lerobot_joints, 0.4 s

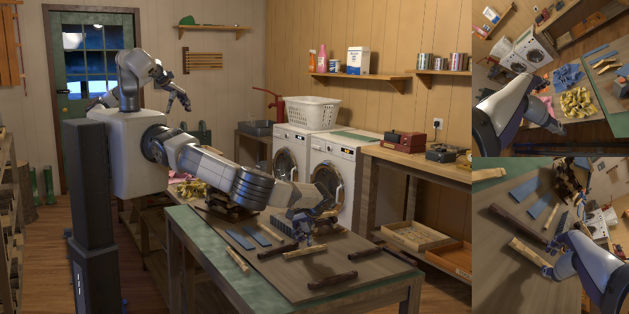R joints 16 81 -34 94 117 -52 -89, 462 -433 65, 22 -5 -97, 25 97 1, 30, tips 15 25 124, 24 69 126, 6 69 126, -10 40 66, -21 39 60. L joints 107 76 -68 110 -94 93 -147, 479 380 436, 0 0 -100, -100 0 0, 96, tips 15 12 123, 21 -106 124, 4 -106 125, -13 -107 122, -28 -104 102. Torso joints 753. Base. Camera -593 -1330 685, 62 75 -23, 77 -64 0
{"right_j1.pos": 15.7, "right_j2.pos": 80.9, "right_j3.pos": -33.9, "right_j4.pos": 94.0, "right_j5.pos": 117.3, "right_j6.pos": -51.6, "right_j7.pos": -88.8, "right_grip.pos": 31, "right_thumb_x.pos": 15.1, "right_thumb_y.pos": 24.6, "right_thumb_z.pos": 124.5, "right_index_x.pos": 24.0, "right_index_y.pos": 69.3, "right_index_z.pos": 125.9, "right_middle_x.pos": 6.3, "right_middle_y.pos": 69.4, "right_middle_z.pos": 125.8, "right_ring_x.pos": -9.8, "right_ring_y.pos": 40.2, "right_ring_z.pos": 65.9, "right_little_x.pos": -21.0, "right_little_y.pos": 39.4, "right_little_z.pos": 59.8, "left_j1.pos": 106.5, "left_j2.pos": 76.4, "left_j3.pos": -68.3, "left_j4.pos": 110.1, "left_j5.pos": -93.8, "left_j6.pos": 93.3, "left_j7.pos": -147.2, "left_grip.pos": 100, "left_thumb_x.pos": 15.1, "left_thumb_y.pos": 12.0, "left_thumb_z.pos": 123.1, "left_index_x.pos": 21.1, "left_index_y.pos": -105.6, "left_index_z.pos": 124.2, "left_middle_x.pos": 4.0, "left_middle_y.pos": -106.2, "left_middle_z.pos": 125.3, "left_ring_x.pos": -12.6, "left_ring_y.pos": -106.9, "left_ring_z.pos": 121.5, "left_little_x.pos": -28.2, "left_little_y.pos": -104.4, "left_little_z.pos": 102.2, "t1.pos": 753.5, "forward.pos": 0.0, "left.pos": 0.0, "turn_left.pos": 0.0}

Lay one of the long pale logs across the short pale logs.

{"right_j1.pos": 15.6, "right_j2.pos": 80.2, "right_j3.pos": -34.1, "right_j4.pos": 93.4, "right_j5.pos": 117.0, "right_j6.pos": -51.7, "right_j7.pos": -89.2, "right_grip.pos": 31, "right_thumb_x.pos": 15.2, "right_thumb_y.pos": 24.1, "right_thumb_z.pos": 124.4, "right_index_x.pos": 24.1, "right_index_y.pos": 70.2, "right_index_z.pos": 125.9, "right_middle_x.pos": 6.3, "right_middle_y.pos": 69.9, "right_middle_z.pos": 125.8, "right_ring_x.pos": -9.8, "right_ring_y.pos": 40.2, "right_ring_z.pos": 65.1, "right_little_x.pos": -21.5, "right_little_y.pos": 39.5, "right_little_z.pos": 59.0, "left_j1.pos": 106.5, "left_j2.pos": 76.3, "left_j3.pos": -68.3, "left_j4.pos": 110.0, "left_j5.pos": -93.9, "left_j6.pos": 93.3, "left_j7.pos": -147.2, "left_grip.pos": 100, "left_thumb_x.pos": 15.0, "left_thumb_y.pos": 12.0, "left_thumb_z.pos": 123.1, "left_index_x.pos": 21.1, "left_index_y.pos": -105.6, "left_index_z.pos": 124.2, "left_middle_x.pos": 4.0, "left_middle_y.pos": -106.2, "left_middle_z.pos": 125.3, "left_ring_x.pos": -12.6, "left_ring_y.pos": -106.9, "left_ring_z.pos": 121.5, "left_little_x.pos": -28.2, "left_little_y.pos": -104.4, "left_little_z.pos": 102.2, "t1.pos": 753.5, "forward.pos": 0.0, "left.pos": 0.1, "turn_left.pos": 0.0}
